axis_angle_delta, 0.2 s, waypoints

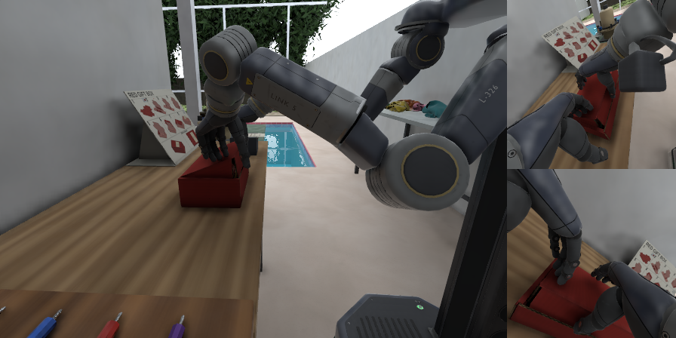R 608 -15 890, 22 0 -98, 98 -3 22, 91, tips 15 -5 124, 21 101 125, 4 101 125, -13 102 122, -28 102 104. L 565 91 909, -20 -19 -96, -68 73 0, 78, tips 15 0 125, 21 -93 125, 3 -95 125, -12 -94 122, -27 -93 108. Base. Camera 462 631 1064, 10 -94 -32, -99 -10 -1

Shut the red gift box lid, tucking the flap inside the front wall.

right position: -2.5 -2.6 5.1; rotation: -0.48 0.87 -0.13 0.1; gripper: 9.2; thumb: 0.0 -0.1 0.0; index: 0.0 -0.1 0.0; middle: 0.0 0.0 0.1; ring: 0.0 0.0 0.0; little: 0.0 0.0 0.0
left position: -0.5 -0.1 -1.0; rotation: 0.73 -0.68 0.13 4.4; gripper: 7.7; thumb: 0.0 0.1 0.0; index: 0.0 0.1 0.1; middle: 0.1 0.4 0.1; ring: 0.0 0.0 0.0; little: -0.1 0.0 0.0
base: 0.0 0.0 0.0
